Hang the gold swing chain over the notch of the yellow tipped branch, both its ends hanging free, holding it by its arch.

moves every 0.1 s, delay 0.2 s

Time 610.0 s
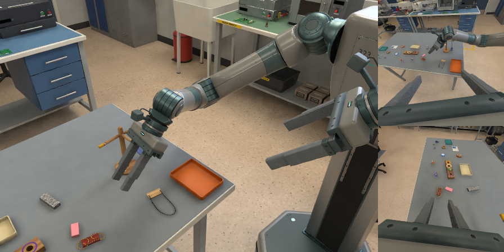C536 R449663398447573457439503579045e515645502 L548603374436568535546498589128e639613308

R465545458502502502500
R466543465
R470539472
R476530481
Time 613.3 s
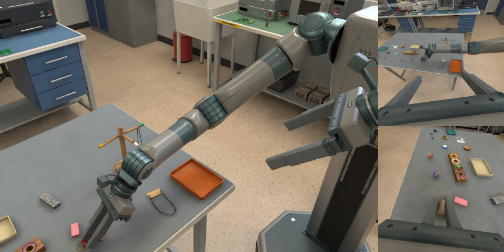C536 R428694375445573459441501581024e518645470 L548603374436568535546498589128e639613308

R501499501500500500497
hold
hold
hold
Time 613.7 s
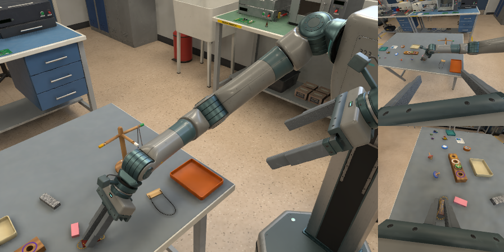C536 R428695375445573459441500581018e518645469 L549603374436568535546498589128e639613308

hold
hold
hold
R502499501500500500497
R502499501500500500496
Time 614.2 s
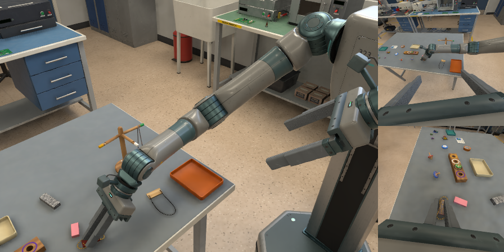C536 R428695375445573459441500581018e518645470 L548603374436568535546498589128e639613308

hold
R501499501500500500497
hold
R501499500500500500497
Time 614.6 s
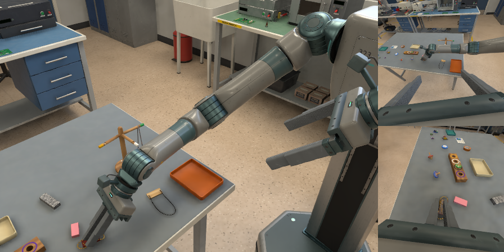C536 R428695375445573459441500581011e518645470 L548603374436568535546498589128e639613308

hold
hold
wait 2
R501499501500500500497
hold
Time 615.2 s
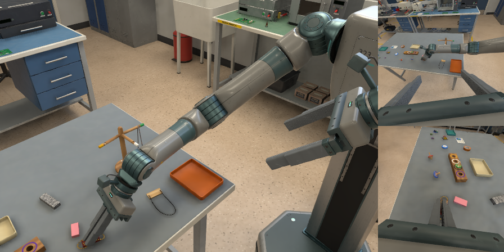C536 R428695375445573459441500581005e518645470 L548603374436568535546498589128e639613308

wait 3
R501493501
R501486501
R500472501
R500459501
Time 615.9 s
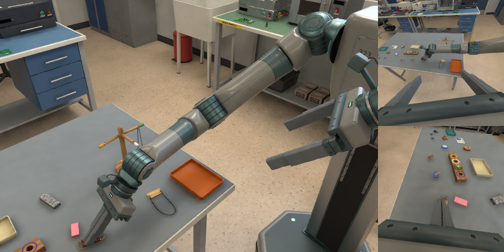C536 R428694375445573459441500581001e518645470 L548603374436568535546498589128e639613308

R500448502
R500442504500501500500
R499443507500506500500e484474503
R499449512501512499500e484471502
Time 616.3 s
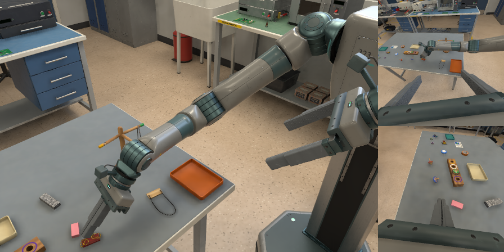C536 R428684375445573459441500581001e516642471 L548603374436568535546498589128e639613308

R498456518500519499500e484470501
R497463524500523499500e486472501
R497469530500524500500e487474502
R497472533500525500500e488475502
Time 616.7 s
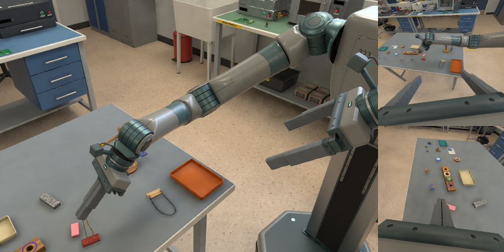C536 R427668378441573465450500586001e511634473 L548603374436568535546498589128e639613308

R498475536501525500500e489475502
R498477537501526499500e490474500
R498477538501525499500e490473499
R498478538500525499500e491474498
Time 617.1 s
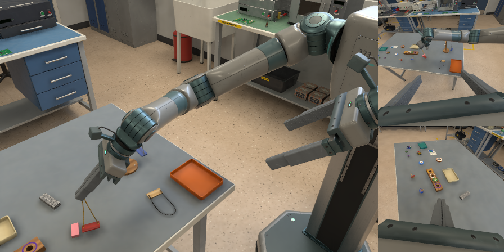C536 R426659388434573482474501597001e507626475 L548603374436568535546498589128e639613308

R498478538500525499500e491472496
R498479539500526499500e492472495
R498478539501526500500e493471494
R499478538501526500500e494471493
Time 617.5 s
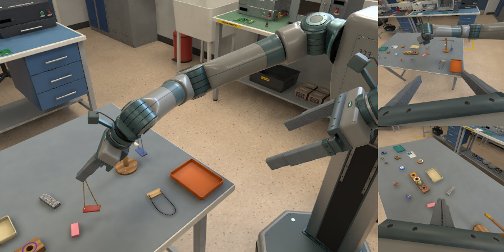C536 R425652400433574500501501600001e504618477 L548603374436568535546498589128e639613308

R499478538501526500500e495470493
R499478538500526499500e495469490
R499478538500525499500e496470491
R499479538500525499500e497470491
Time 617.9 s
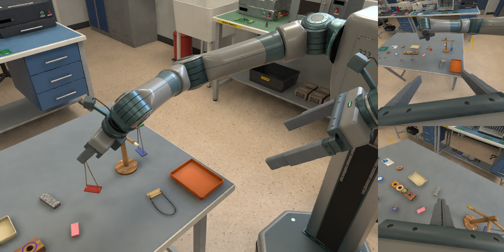C536 R423646412435574519529500596001e501609476 L548603374436568535546498589128e639613308

R500480536500522499500e497473493
R500480533500518500500e497475498
R500481530500512500500e496475505
R500483527e496479512
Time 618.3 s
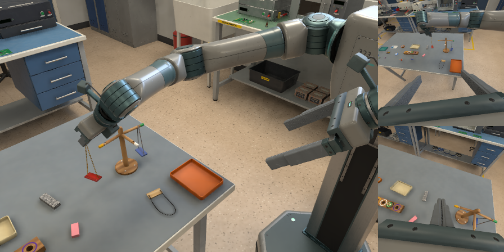C536 R423640423444575535553500585001e500600475 L548603374436568535546498589128e639613308

R500487521e496482510
R500491515e498488509
Re499492502
R501497504
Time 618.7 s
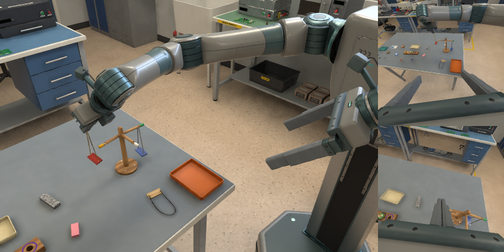C536 R422635432447575541562500579001e498593479 L548603374436568535546498589128e639613308

hold
hold
hold
hold
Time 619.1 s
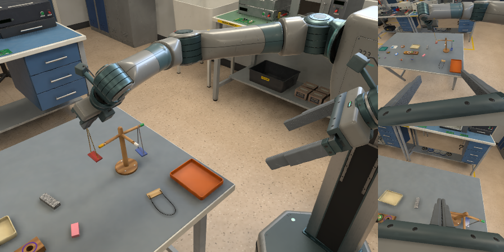C536 R421634434448575541562500578001e498591481 L548603374436568535546498589128e639613308

hold
R502498500
R503498500
hold
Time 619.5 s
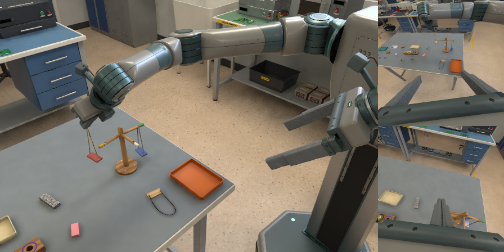C536 R422634434448575541562500579001e498591481 L548603374436568535546498589128e639613308

hold
R502499500
hold
hold
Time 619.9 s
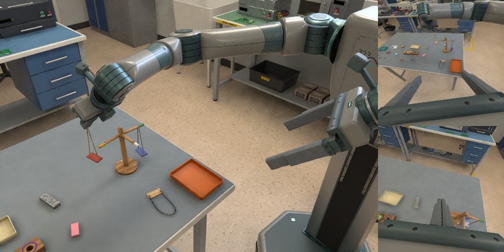C536 R422634434448575541562500579001e498591481 L548603374436568535546498589128e639613308

hold
hold
hold
hold
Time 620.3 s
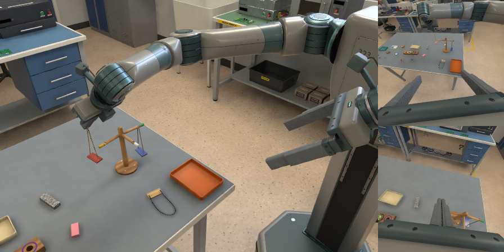C536 R422634434448575541562500579001e498591481 L548603374436568535546498589128e639613308

hold
hold
R503498502
R505499505e499496501
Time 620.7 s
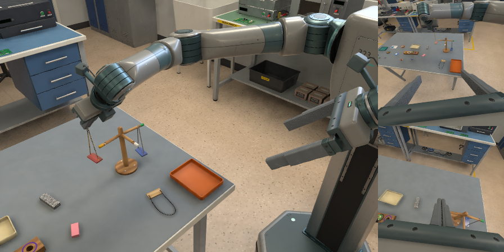C536 R422634434448575541562500579001e498591481 L548603374436568535546498589128e639613308

R509499511e498492510
R513500517e497489517
R517501522e498489524 Le500500500
R518505524501501500500e499496525
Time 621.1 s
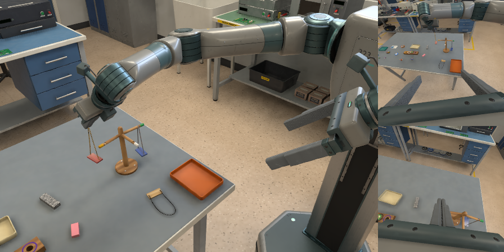C536 R423634435448575541562500578001e498590483 L548603374436568535546498589128e639613308

R516513521e500503521
R512522515e500509512
R508529508
R504531503
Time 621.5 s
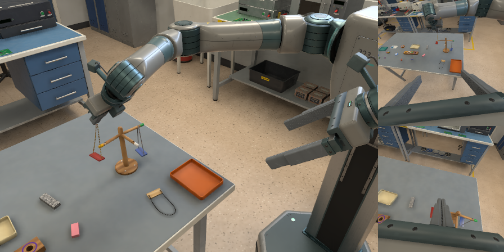C536 R427635442447574542562500578001e497588492 L548603375436568535546498589128e639613308

R503532501
R502530501
R502525501
R502519500
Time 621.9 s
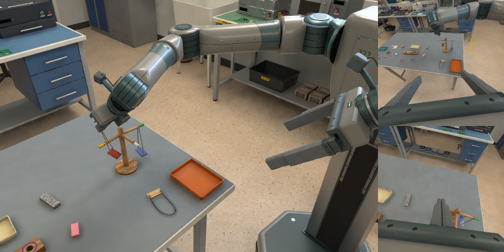C536 R429645444448574542562499578001e497592494 L548603374436568535546498589128e639613308

R501514500
R501511500
R501509500
R502506500
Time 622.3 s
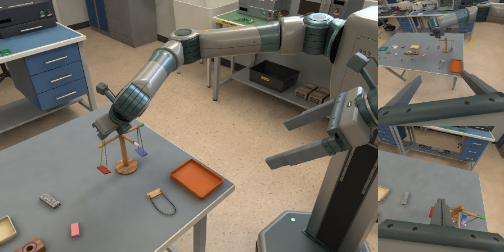C536 R429653444448574542563499578001e497595494 L548603374436568535546498589128e639613308

hold
hold
hold
hold
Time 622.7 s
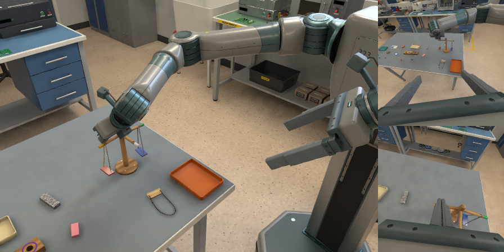C536 R429655444448574542563499578001e498597494 L548603374436568535546498589128e639613308

hold
hold
hold
hold
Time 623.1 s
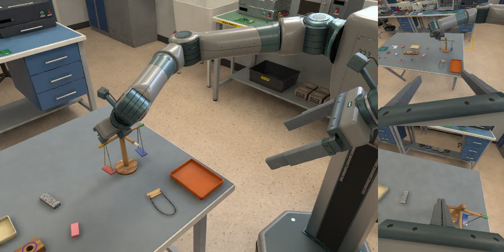C536 R429656444448574542563499578001e498597494 L548603374436568535546498589128e639613308

hold
hold
hold
R501498500500500500517
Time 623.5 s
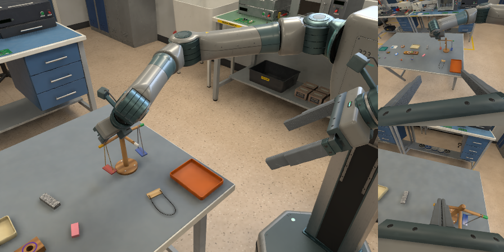C536 R429656444448574542563499578001e498597494 L548603374436568535546498589128e639613308

hold
hold
hold
hold
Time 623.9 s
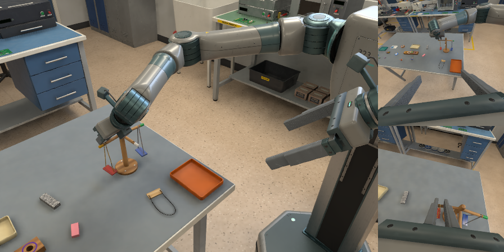C536 R429655444448574542563499578018e498597494 L548603374436568535546498589128e639613308

R502495500
R504489499500500500508
R508478495
R512467491500500500522
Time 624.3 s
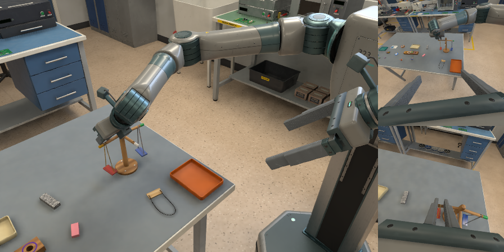C536 R429655444448574542563499578018e498597493 L548603374436568535546498589128e639613308

R518458486
R523455482500500500513e499471489
R526454480e499463486 Le501502500
R527456479500500500505e501457485
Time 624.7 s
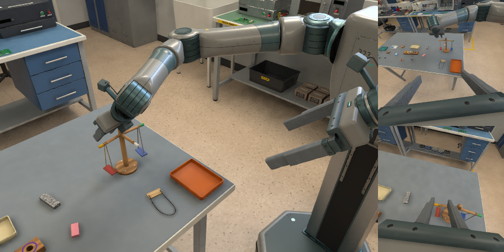C536 R431647442448574542562499578042e497593493 L548603374436568535546498589128e639613308

R524462482e501463483
R519471487e502470487
R512481493e502480491
hold
